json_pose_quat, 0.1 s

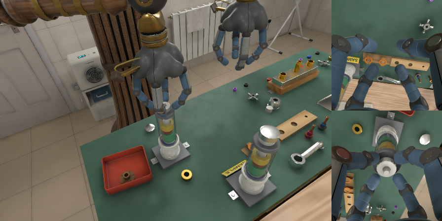R 720 8 235, 0 1 -100, -92 39 0, 41, tips 0 -31 179, 31 0 179, 0 30 178, -31 0 179. L 631 293 258, 0 0 -100, -92 39 0, 52, tips 0 36 179, 36 0 179, 0 -35 179, -36 0 179. Base. Camera 1146 -83 601, -73 16 -67, 30 95 -10
{"right": {"position": [0.720, 0.008, 0.235], "rotation": [0.003, -0.554, 0.833, 0.001], "gripper": 0.041, "thumb": [0.000, -0.031, 0.179], "index": [0.031, 0.000, 0.179], "middle": [0.000, 0.030, 0.178], "ring": [-0.031, 0.000, 0.179]}, "left": {"position": [0.631, 0.293, 0.258], "rotation": [0.002, 0.552, -0.834, -0.001], "gripper": 0.052, "thumb": [0.000, 0.036, 0.179], "index": [0.036, 0.000, 0.179], "middle": [0.000, -0.035, 0.179], "ring": [-0.036, 0.000, 0.179]}, "base": [0.000, 0.000, 0.000]}

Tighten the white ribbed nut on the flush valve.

{"right": {"position": [0.720, 0.008, 0.234], "rotation": [0.001, -0.709, 0.706, 0.002], "index": [0.031, 0.000, 0.178], "ring": [-0.030, 0.000, 0.179]}, "left": {"index": [0.035, 0.000, 0.179]}}
